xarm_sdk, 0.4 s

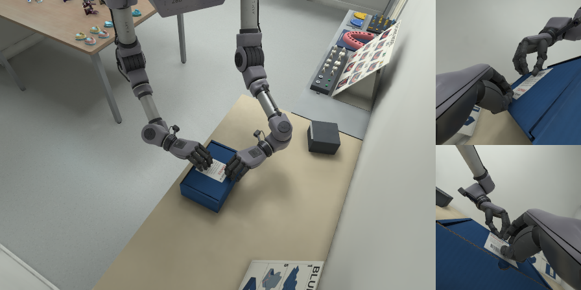R 412 -127 98, 61 42 -68, 57 38 73, 12, tips 16 36 123, 22 63 125, 5 63 126, -12 63 121, -32 64 110. L 483 -64 84, 6 -64 -77, -8 76 -64, 0, tips 18 -53 117, 22 -60 124, 5 -60 124, -12 -57 121, -31 -59 109. Base. Camera 928 -381 944, -53 31 -79, 47 88 3
right.set_servo_cartesian([411.9, -127.1, 98.1, 132.8, -0.4, 124.1])
right.set_gripper_position(108)
right.move_thumb(15.8, 35.5, 123.5)
right.move_index(21.9, 62.7, 125.1)
right.move_middle(5.0, 62.6, 125.5)
right.move_ring(-12.2, 62.7, 121.4)
right.move_little(-31.6, 64.0, 109.7)
left.set_servo_cartesian([482.7, -64.1, 83.9, -140.2, -0.3, -174.3])
left.set_gripper_position(0)
left.move_thumb(17.6, -52.5, 117.2)
left.move_index(21.6, -59.9, 124.4)
left.move_middle(5.0, -60.4, 123.9)
left.move_ring(-11.7, -57.5, 121.4)
left.move_little(-30.5, -58.8, 109.4)
base.move(0.0, 0.0, 0.0)

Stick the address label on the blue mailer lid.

right.set_servo_cartesian([415.6, -124.7, 108.4, 132.9, -0.5, 124.0])
right.set_gripper_position(173)
right.move_thumb(14.7, 27.7, 125.0)
right.move_index(21.8, 62.7, 125.4)
right.move_middle(5.0, 62.7, 125.8)
right.move_ring(-12.4, 63.2, 121.4)
right.move_little(-31.2, 64.0, 109.7)
left.set_servo_cartesian([479.9, -65.6, 78.0, -140.5, -0.5, -174.2])
left.move_thumb(17.5, -54.0, 116.2)
left.move_index(20.6, -51.4, 121.4)
left.move_middle(5.0, -57.2, 123.2)
left.move_ring(-11.2, -57.2, 121.4)
left.move_little(-30.6, -58.7, 109.4)
base.move(0.0, 0.1, 0.0)
